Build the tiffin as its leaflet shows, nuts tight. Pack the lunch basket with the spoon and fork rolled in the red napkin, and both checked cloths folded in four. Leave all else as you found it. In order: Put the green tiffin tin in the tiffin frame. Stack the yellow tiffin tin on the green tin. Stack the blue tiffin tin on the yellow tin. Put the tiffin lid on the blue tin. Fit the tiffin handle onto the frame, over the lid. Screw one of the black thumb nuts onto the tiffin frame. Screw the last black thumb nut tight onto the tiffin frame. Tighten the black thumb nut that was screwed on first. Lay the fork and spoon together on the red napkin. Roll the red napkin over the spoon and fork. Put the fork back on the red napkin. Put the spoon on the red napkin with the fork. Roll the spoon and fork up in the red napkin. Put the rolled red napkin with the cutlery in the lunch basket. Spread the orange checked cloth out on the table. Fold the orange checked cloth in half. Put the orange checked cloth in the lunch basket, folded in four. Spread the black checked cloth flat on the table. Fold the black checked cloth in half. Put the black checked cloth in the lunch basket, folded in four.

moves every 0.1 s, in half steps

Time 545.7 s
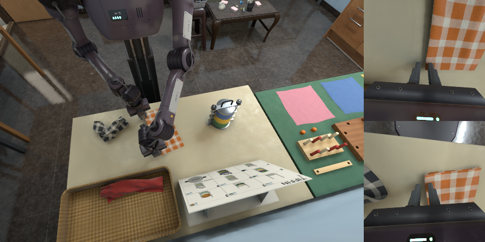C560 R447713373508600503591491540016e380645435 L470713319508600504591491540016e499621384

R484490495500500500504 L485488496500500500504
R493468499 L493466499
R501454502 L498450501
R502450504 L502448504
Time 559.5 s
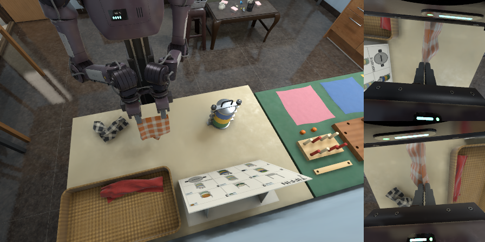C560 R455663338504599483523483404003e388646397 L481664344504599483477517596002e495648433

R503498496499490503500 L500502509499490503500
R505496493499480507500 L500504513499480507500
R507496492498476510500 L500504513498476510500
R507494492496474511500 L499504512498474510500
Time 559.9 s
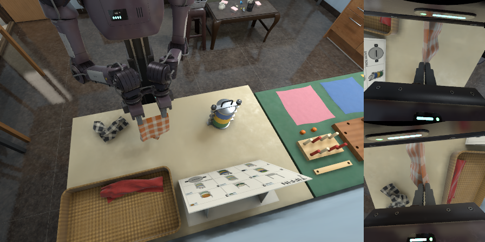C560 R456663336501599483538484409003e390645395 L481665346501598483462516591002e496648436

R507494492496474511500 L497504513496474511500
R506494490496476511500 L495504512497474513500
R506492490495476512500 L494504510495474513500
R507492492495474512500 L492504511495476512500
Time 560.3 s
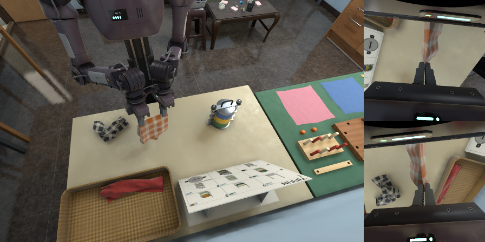C560 R458662333496598479556485419003e392644391 L480666348495598479443514581002e495648440

R505492493495474512500 L492504511494476510500
R505492493493476512500 L491504509493476512500
R506490490492476511500 L490504507493476512500
R506490490492474511500 L487504504492474511500
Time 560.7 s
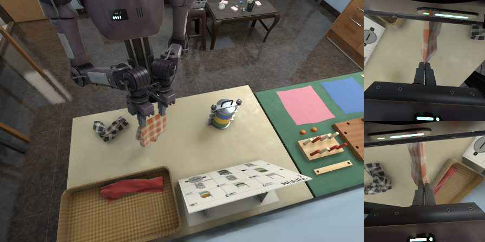C560 R460660331492596473572487432003e392643388 L478667349491596473428512568002e496648446

R506490490490474512500 L487504504490474512500
R507490492489476510500 L488504504490476512500
R505490493489476510500e490490480 L487502502490476512500
R505490493489476510500 L485502501489476510500
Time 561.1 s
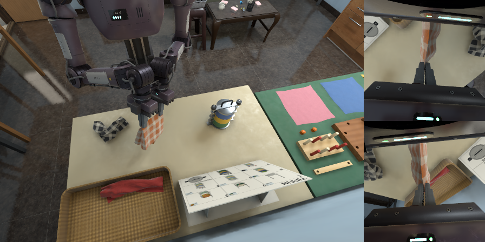C560 R461658329489593464585489448003e391641384 L475668349489593464415510552002e500648451

R506490490489476510500 L484502499487476509500
R506488490487476509500 L485502496487476509500
R507488492487474509500 L486502494487476509500
R507488492486476507500 L483500493487476509500
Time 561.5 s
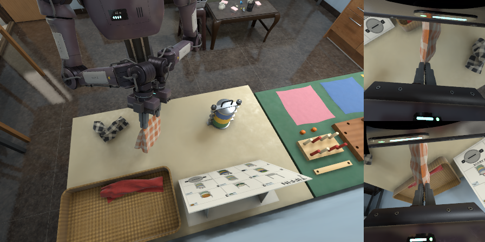C560 R463656327491588453594491466003e388639380 L472669348491588453406509534002e514647452

R506488490486476507500 L483500493487476509500
R505488491486476507500 L484500490486476507500
R505488493485476505500 L483500488485476505500
R507488492484476503500 L483500488485478505500
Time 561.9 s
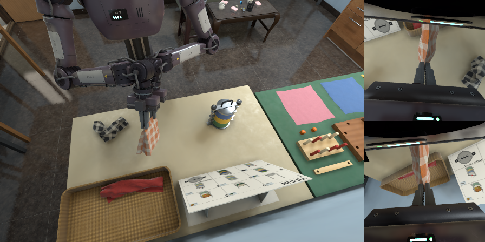C560 R464654324496581442599493485003e383637377 L469669345497581442401507515002e534641439

R505488491484476503500 L483500488485478505500
R505486491484476503500 L482500486485476505500
R505486491484476503500 L486500485484476503500
R505486491483476502500 L486498485483478502500
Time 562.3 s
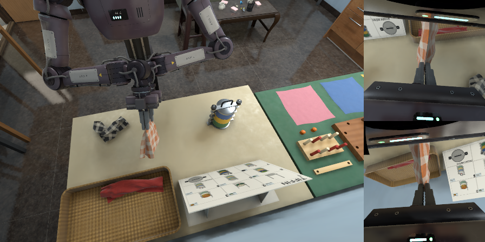C560 R466651322506573432600495504003e377632373 L466669341506573432400504496003e544628414

R506484490482476500500 L487498482484478499500
R507484492484476499500 L488498481484476499500
R505484493484478499500 L493498481484478499500e449450416
R507484492481482498500 L497496481484484499500e453458436
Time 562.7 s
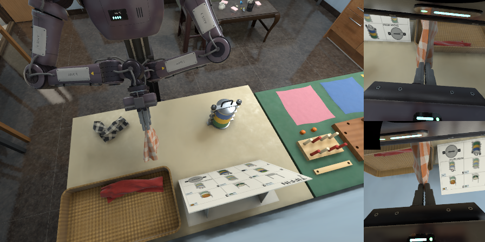C560 R467648319518564425598497521003e369624366 L464669336518564425402503479003e536613390

R510484493483490497500 L502496481483492497500
R510486493483498497500 L508494480483498497500
R510486493483502497500 L511494481483500497500
R506484490481502498500 L513494480483502497500
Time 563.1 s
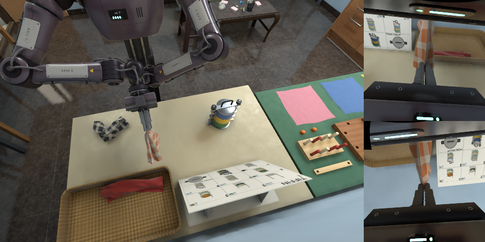C560 R469645317521553418597498523003e368608354 L466668331521553417403502477003e529604380

R505484493483502497500 L510492479483502497500
R505484493483502497500 L508492480483502497500
R507484492483502497500 L510492479481502498500
R507482492481502498500 L512490479481502498500
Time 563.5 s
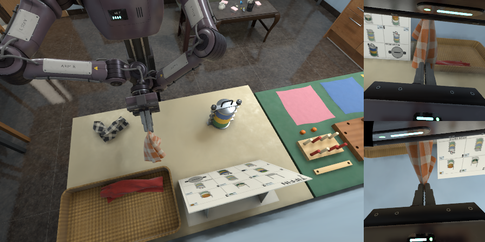C560 R470641315521540411598498522003e374593346 L468666325520540410402500479003e524597375

R507484492481502498500 L511490477483502497500
R507484492483502497500 L509490478483500497500e480478487
R505484493484502499500 L508488480483500497500e492464488
R506484495486502498500 L507488483486502498500e507460492
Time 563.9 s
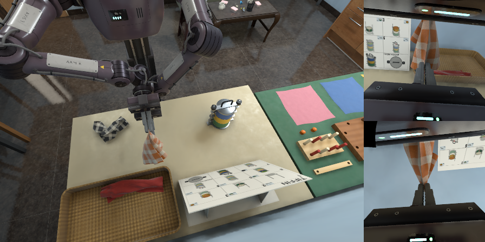C560 R472638312520528406598500520003e383583342 L470664319520527406402500480003e518589371

R504488496487502497500 L507492488490502498500e510474497
R503494501 Le511492499
hold
R499498503
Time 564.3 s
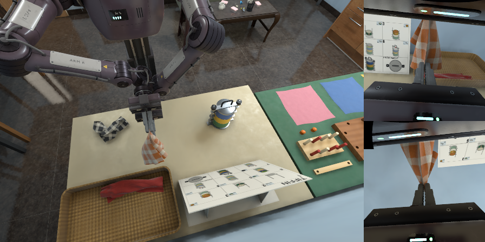C560 R472637312519524405598499520003e387579342 L471663318519524405402500480003e519585370

L499498503
hold
hold
hold
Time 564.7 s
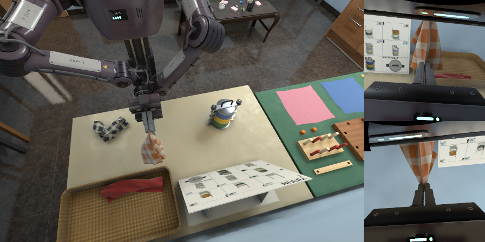C560 R472637312519524405598499520003e387579342 L471663318519524405402500480003e519585370

hold
hold
hold
hold
